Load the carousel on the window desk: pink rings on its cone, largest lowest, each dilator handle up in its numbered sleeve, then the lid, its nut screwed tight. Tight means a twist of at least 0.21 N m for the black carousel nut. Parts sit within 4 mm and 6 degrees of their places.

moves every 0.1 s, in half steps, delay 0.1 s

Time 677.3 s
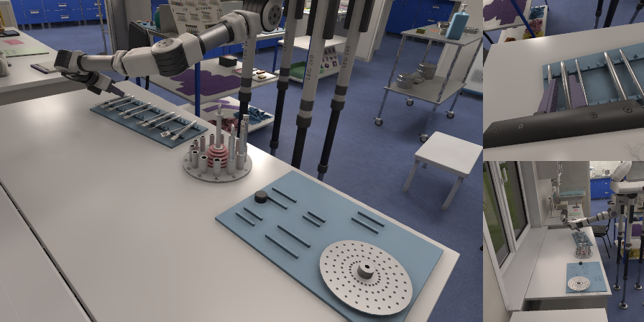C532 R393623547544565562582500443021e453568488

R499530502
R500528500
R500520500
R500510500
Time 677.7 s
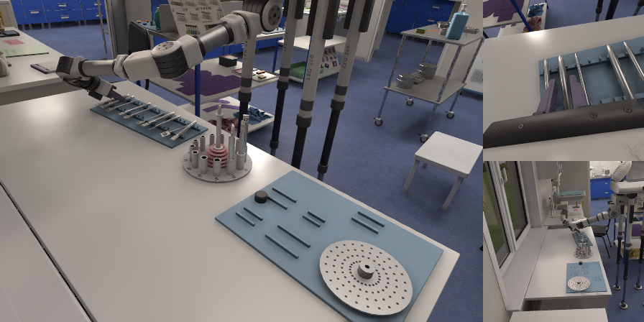C532 R393628547544565562582500443024e453570490

R500504500
hold
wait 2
R500500500500500500476
hold
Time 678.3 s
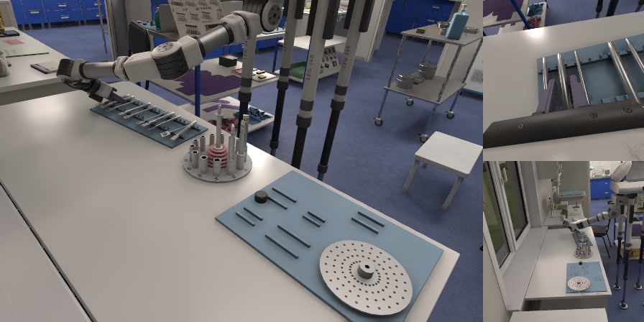C532 R393629547544565562582500443024e453570490

hold
hold
hold
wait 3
R500490500
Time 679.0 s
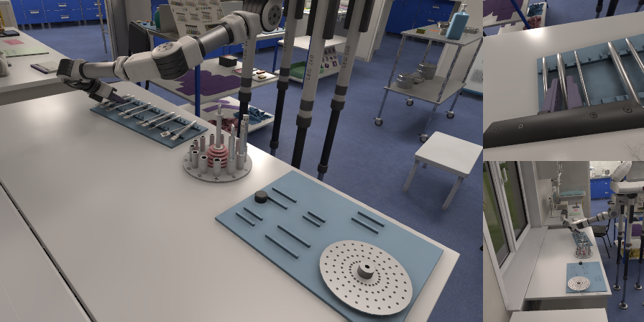C532 R393629547544565562582500443013e453570490

R501478498
R506464492499498502500
R514456480496494503500
R535462453487482507500
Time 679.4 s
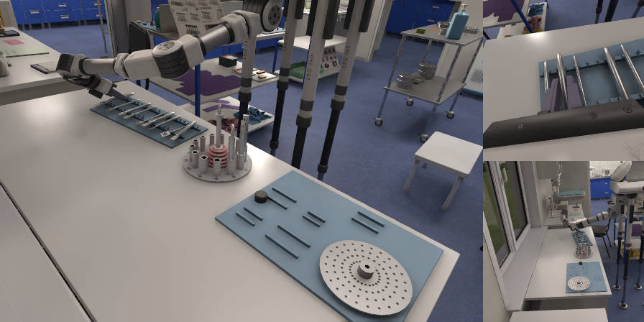C532 R394623546542567562583500444013e455568485

R557472426479472510500
R576476406473462513500
R586476400469458513500
R593474399465454512500
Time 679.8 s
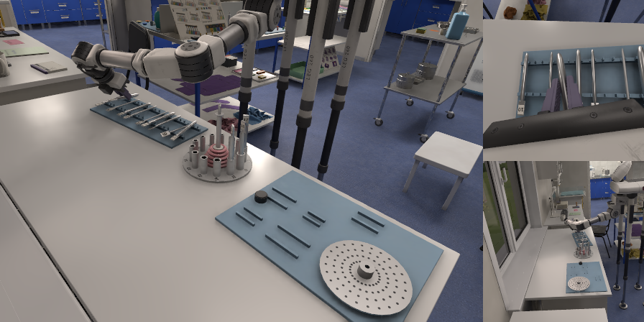C532 R408617528519581556594500467013e481561463

R595474400463454506500
R596474401461452503500
R596474402460450500500
R594474406459450497500
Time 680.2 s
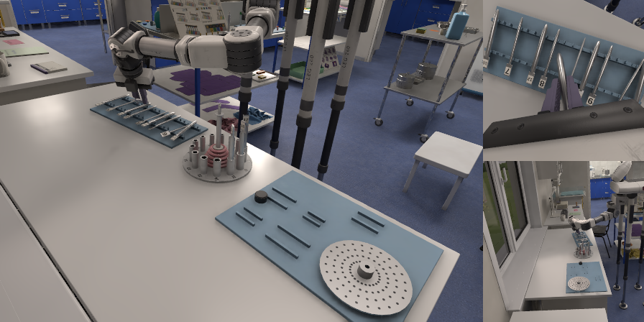C532 R428612507499594534600500502013e512547452

R592474409459450493500
R588476412459450488500
R586476413460450487500e566428511
R580478415462452483500
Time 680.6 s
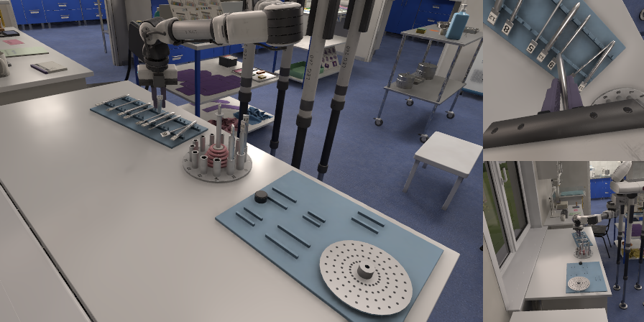C532 R447607488498600505592500538013e530530453

R578478416463450479500
R573480416465450476500
R568480418469450473500
R562482415470450470500
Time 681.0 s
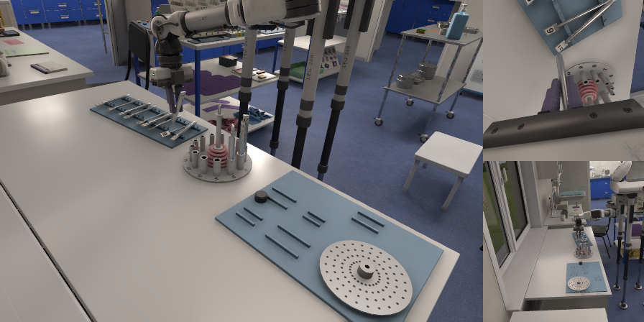C532 R462603471516597482573500568013e535518456

R561484414474450467500
R557484412477450466500
R558486410479450465500
R565490410485456468500
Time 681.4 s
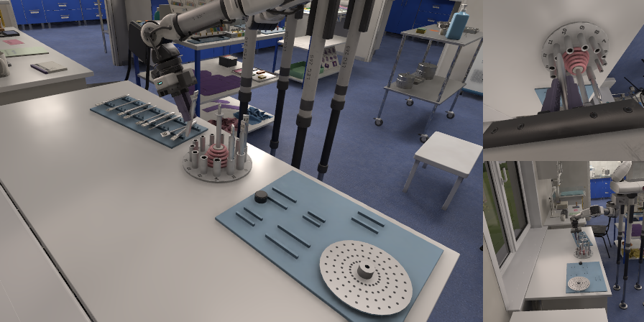C532 R475600452546586478544500590013e530512457

R571494417489466472500
R572498435495478479500
R565502459496488489500
R546502478
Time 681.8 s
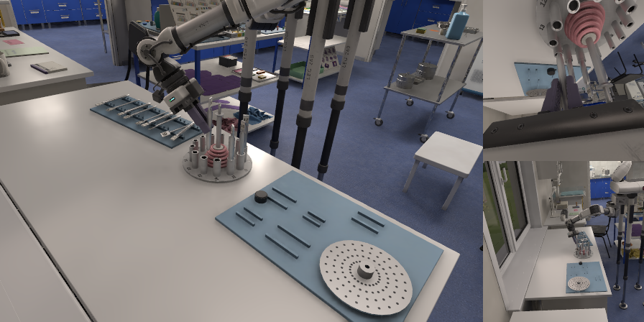C532 R490600438562577483526500596013e533511457

R525502490
R508500497501500498500
hold
hold
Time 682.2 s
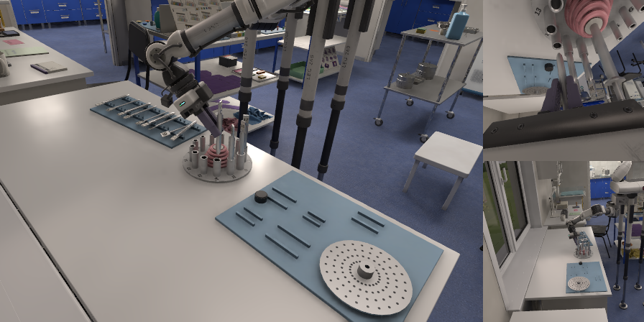C532 R493601437562576483526500597013e535511458

R498502499501500498500
R496506498504500497500
R496514498
R498522499e499520493
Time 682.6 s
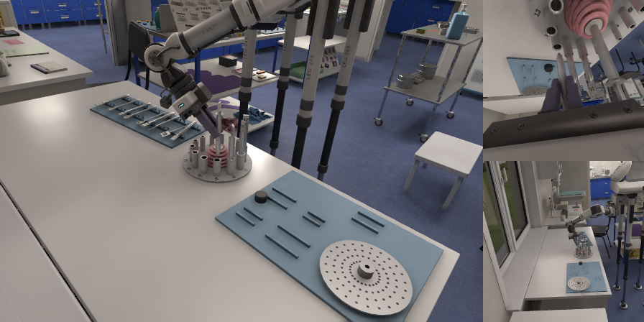C532 R493602437563576485526498597013e533513457

R499528502
R499534502
R500538500
R500542500
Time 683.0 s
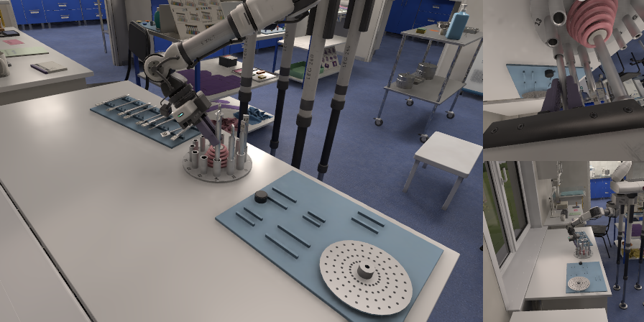C532 R493609437563576484526498597013e533518455

R500540500
R500536500
R500524500
R500514500
